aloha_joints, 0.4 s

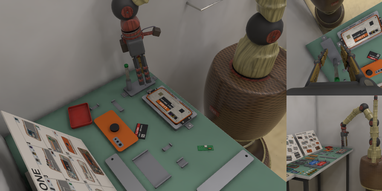R joints 17 4 27 97 2 61 1, 493 -129 922, -13 8 -99, 33 94 3, 49. Torso joints 94. Base. Camera 843 512 1567, -33 -61 -72, -86 51 -4
[0.293, 0.073, 0.465, 1.694, 0.041, 1.057, 0.022, 0.37, 0.094, 0.000, 0.000, 0.000]

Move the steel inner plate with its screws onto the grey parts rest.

[0.286, 0.075, 0.477, 1.737, 0.260, 1.120, 0.442, 0.58, 0.094, 0.000, 0.000, 0.000]
